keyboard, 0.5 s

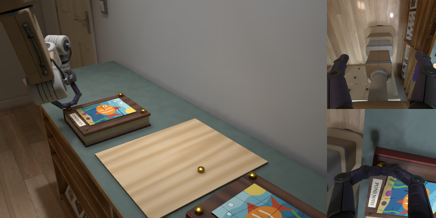R -365 490 1035, 0 100 0, 74 0 67, 0, tips 0 -6 127, 0 4 128. L -701 221 803, 0 100 0, 84 0 55, 126, tips 0 75 146, 0 -74 147. Base. Camera 551, -1 44 90, 100 3 0

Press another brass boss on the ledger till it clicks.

R> r15 w1 L> d1 w1
